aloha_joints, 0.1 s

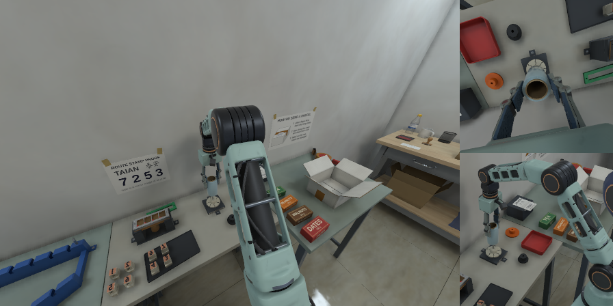R joints 1 36 -1 80 2 64 -12, 598 -16 1024, 0 1 -100, -16 99 1, 55. Torso joints 380. Base. Camera 5 104 1541, 81 -30 -50, -34 -94 0
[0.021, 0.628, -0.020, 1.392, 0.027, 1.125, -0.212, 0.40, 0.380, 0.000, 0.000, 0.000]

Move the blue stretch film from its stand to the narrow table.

[0.021, 0.586, -0.019, 1.324, 0.024, 1.238, -0.212, 0.37, 0.380, 0.000, 0.000, 0.000]
